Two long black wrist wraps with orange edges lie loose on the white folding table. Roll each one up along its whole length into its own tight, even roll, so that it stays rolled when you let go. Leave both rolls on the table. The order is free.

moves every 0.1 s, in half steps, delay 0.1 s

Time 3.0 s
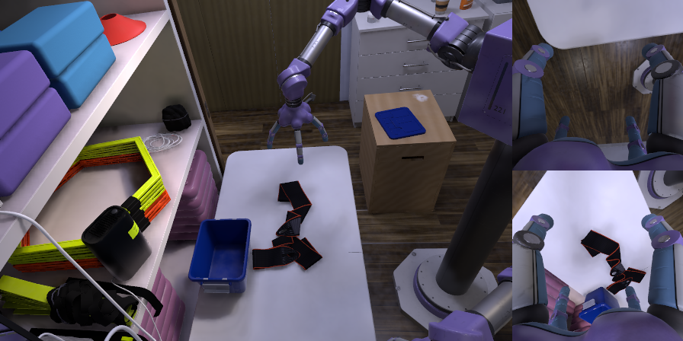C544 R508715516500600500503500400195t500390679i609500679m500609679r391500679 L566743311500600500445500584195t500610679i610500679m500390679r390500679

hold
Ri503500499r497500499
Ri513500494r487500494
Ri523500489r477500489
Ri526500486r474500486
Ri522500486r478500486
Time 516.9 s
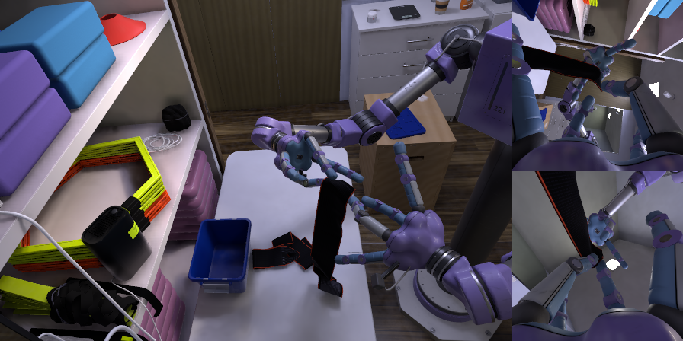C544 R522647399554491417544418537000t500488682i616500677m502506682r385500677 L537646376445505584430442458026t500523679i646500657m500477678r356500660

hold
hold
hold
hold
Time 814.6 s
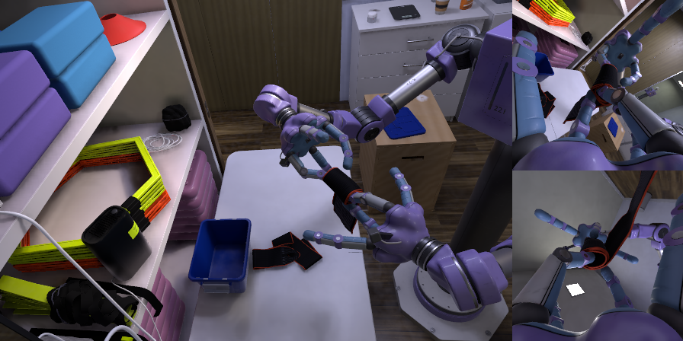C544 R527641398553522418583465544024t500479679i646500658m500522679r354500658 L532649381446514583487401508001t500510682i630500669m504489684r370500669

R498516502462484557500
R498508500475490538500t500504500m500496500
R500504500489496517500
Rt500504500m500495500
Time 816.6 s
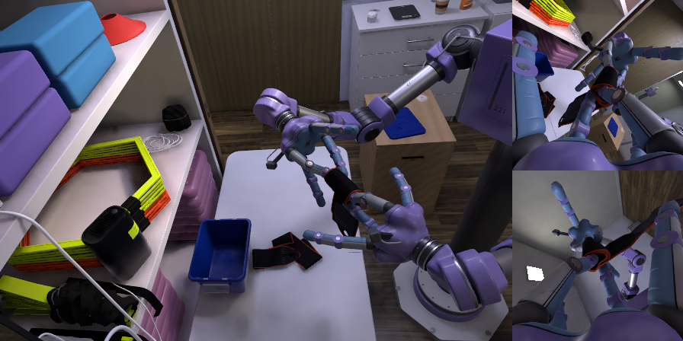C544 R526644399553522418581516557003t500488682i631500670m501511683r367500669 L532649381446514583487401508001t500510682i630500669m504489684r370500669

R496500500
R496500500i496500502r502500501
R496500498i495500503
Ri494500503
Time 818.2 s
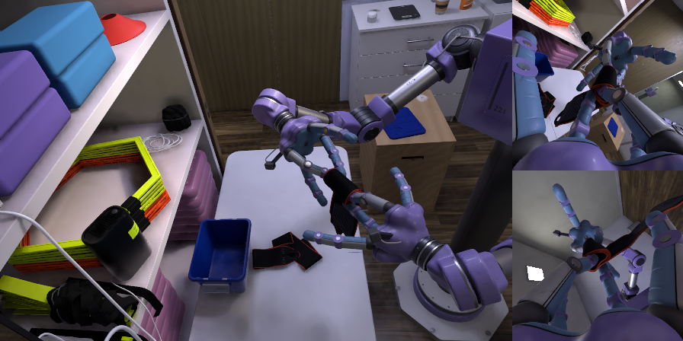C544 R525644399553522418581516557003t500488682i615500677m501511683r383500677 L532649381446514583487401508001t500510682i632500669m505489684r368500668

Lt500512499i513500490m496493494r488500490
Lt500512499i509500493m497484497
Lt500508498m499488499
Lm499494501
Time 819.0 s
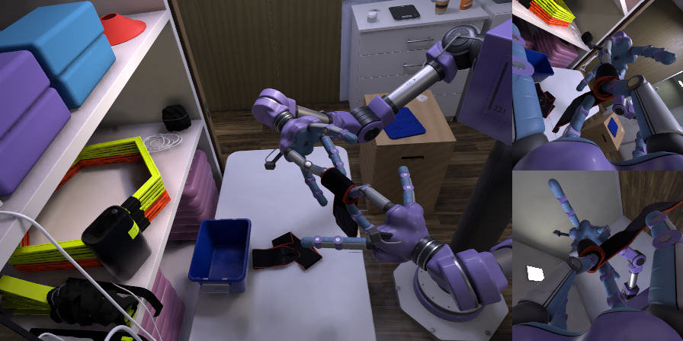C544 R525644399553522418581516557003t500488682i615500677m501511683r384500677 L532649381446514583487401508025t500523678i646500658m500479678r354500657

L494500496480504530500i492500507r508500506
L492498495468508551500t500503502i504500497m500497502r497500498
L489494493457512566500t500501501i502500498m500500501r498500499
L485490491448514574500t500505503i506500494m500493504r494500495
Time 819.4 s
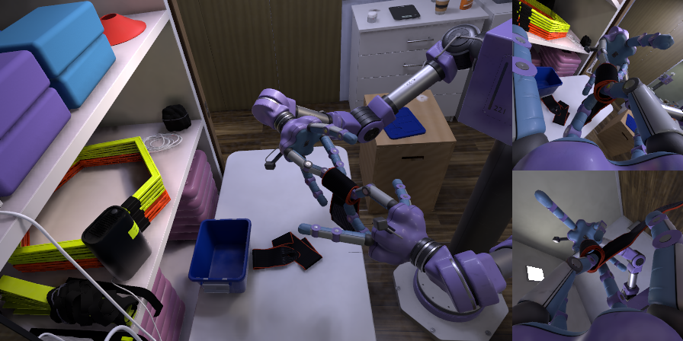C544 R526644399553522418581516557003t500488682i615500677m501511683r384500677 L531649380446514583514404525015t500519677i642500662m500484676r357500661

L483488491438516577500i504500496
L483486491434516577500t500504502i506500494
L488482495434518579500
L492480497438520579500i503500497
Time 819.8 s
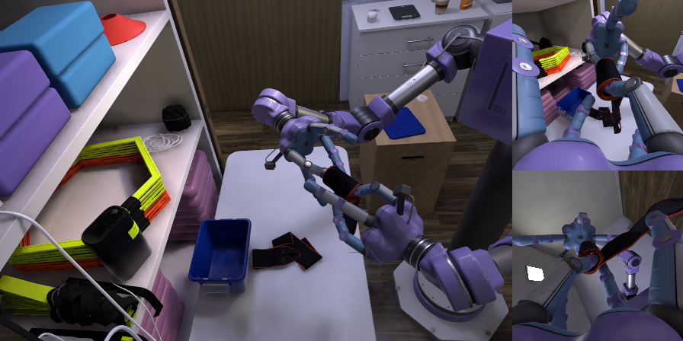C544 R525644399553522418581516557003t500488682i615500677m501511683r384500677 L527647378446520582564447555024t500522679i641500662m500479679r358500661

L494478500442522581500r495500496
L496480502444522581500i503500497
L500480506448522582500t500499499i506500495
L503482508450520582500r499500499
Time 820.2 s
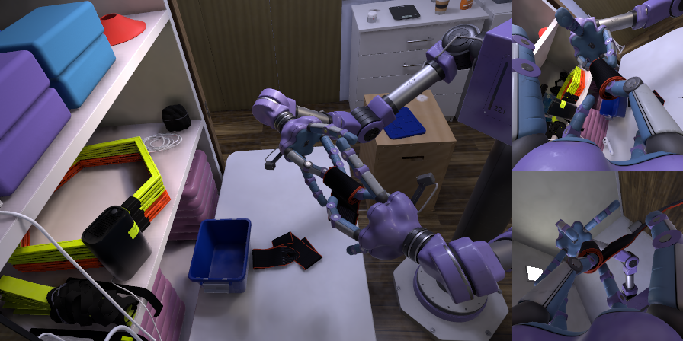C544 R525644399553522418581516557003t500488682i615500677m501511683r384500677 L526643378447523581584508553025t500523680i639500663m500479679r355500659

L507486508454520582500
L509488507456518584500i503500497
L511490507458516584500
L515492509454516584500i501500499
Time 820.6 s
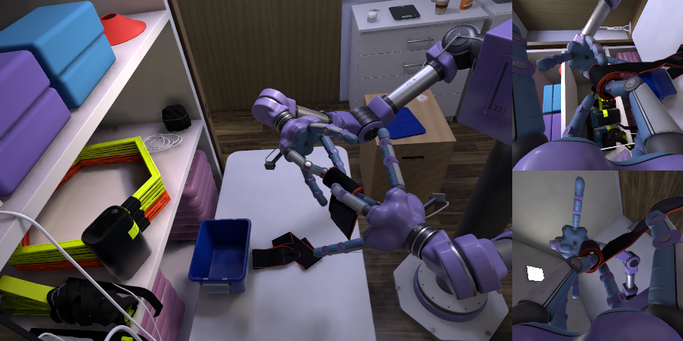C544 R525644399553522418581516557003t500488682i615500677m501511683r384500677 L527639380446518582565571527024t500522679i645500658m500479679r354500658

L517494511447516586500i503500497
L517496513445516587500
L517500513444514585500
L517504511444514583500
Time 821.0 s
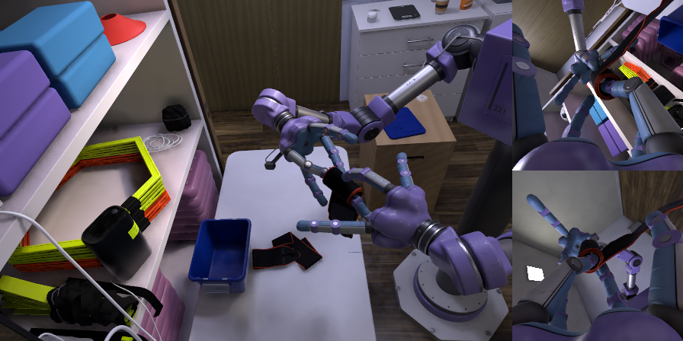C544 R525644399553522418581516557003t500488682i615500677m501511683r384500677 L531638382446514583501599484024t500522679i644500660m500479679r354500658

L517508509442514583500
L515512509438518581500
L513512509430520580500
L511512507430520580500
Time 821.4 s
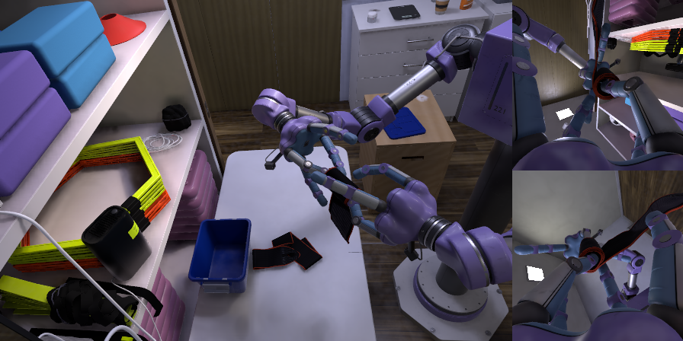C544 R525644399553522418581516557003t500488682i615500677m501511683r384500677 L535640384446517582444566450024t500522679i643500660m500479679r354500658

L508516503438522579500
L504518500448522574500
L502516500459518561500
L500512500471512544500t500496500i503500497m500505500
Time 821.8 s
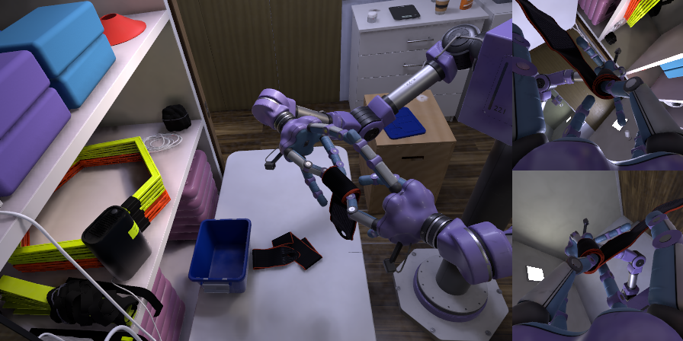C544 R525644399553522418581516557003t500488682i615500677m501511683r384500677 L536643385447523582416501445024t500522679i643500660m500479679r354500658

L500506498486506523500
L500502498t500496500m500505500
Lt500495500i503500497m500505500
Lm500505500
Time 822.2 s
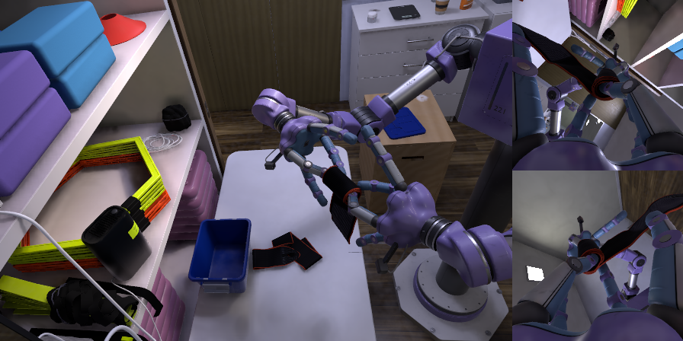C544 R525644399553522418581516557003t500488682i615500677m501511683r384500677 L536645385447522582415482450016t500518679i643500660m500483679r354500658

Lt500495500m500505500
Lt500495500m500506500
Lt500495500m500506500
Lt500495500m500507499
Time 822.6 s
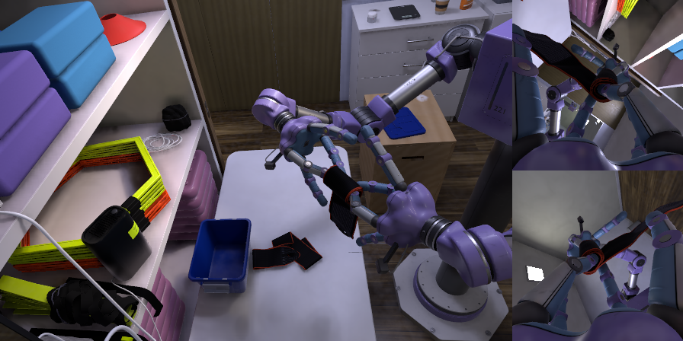C544 R525644399553522418581516557003t500488682i615500677m501511683r384500677 L536645385447522582415483449006t500513679i642500661m500488680r354500658

Lt500493499m500509500
Lt500496498m500509499
Lt500492496i502500498m500513494r502500502
Lt500488493i498500501m500519490r507500506
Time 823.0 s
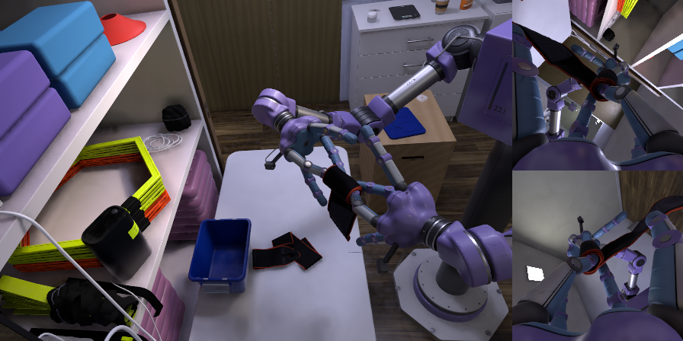C544 R525644399553522418581516557003t500488682i615500677m501511683r384500677 L536644385447522582415483449004t500513681i642500661m500489683r354500658

Li494500505
Li493500505r508500506
L500502500i495500504r508500506
L500502498i495500503r508500506
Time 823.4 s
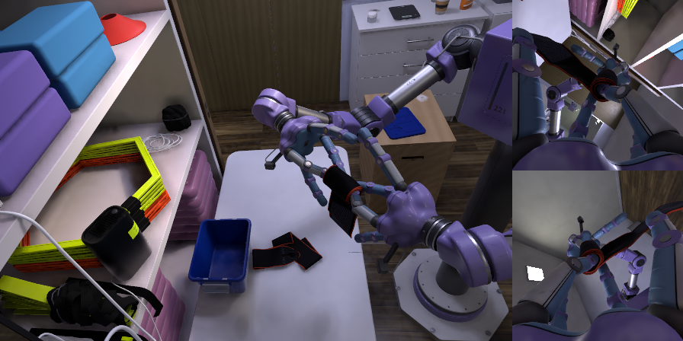C544 R525644399553522418581516557003t500488682i615500677m501511683r384500677 L536645385447522582415483449003t500512681i634500668m500490683r362500665

Li494500504r508500505
L500500498r508500505
L498500498i494500503r508500505
L498500496i496500502r508500505
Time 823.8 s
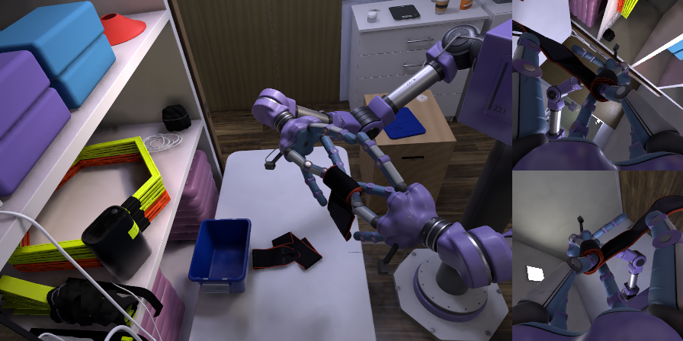C544 R525644399553522418581516557003t500488682i615500677m501511683r384500677 L536645384447522582415483449003t500512681i628500672m500490683r372500671

L498500496t500489495i496500502m500516493r508500504
Li496500502m500516492r504501502
L498502500t500488494m500517491r504501502
Lt500487493i496500502m500518491r506501503
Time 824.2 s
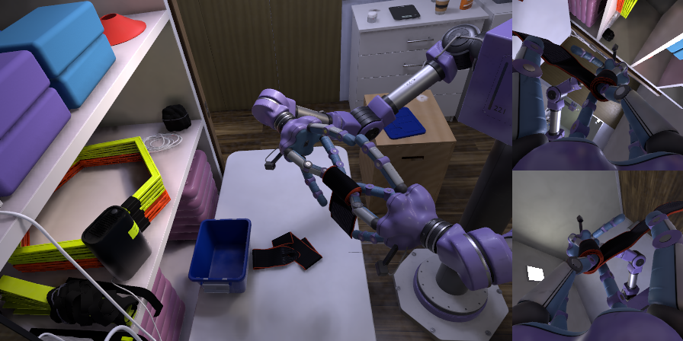C544 R525644399553522418581516557003t500488682i615500677m501511683r386499678 L536645384447522582415483450003t500512682i622500674m500490683r376499673

Li496500502
hold
Li497500501r506501503
Lr506501503
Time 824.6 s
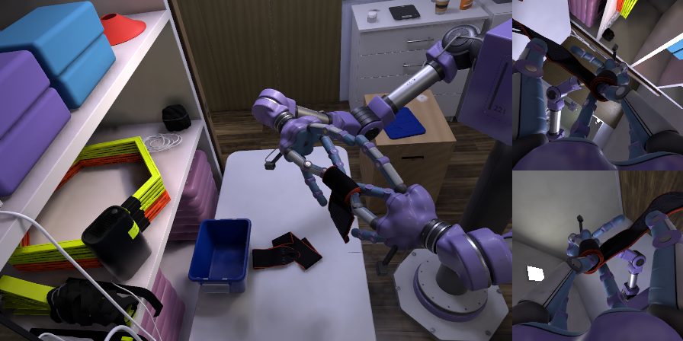C544 R525644399553522418581516557003t500488682i615500677m501511683r387499679 L536645384447522582415483450003t500512682i618500676m500490684r377499673

Li498500501
Lr506501503
hold
Li499500500
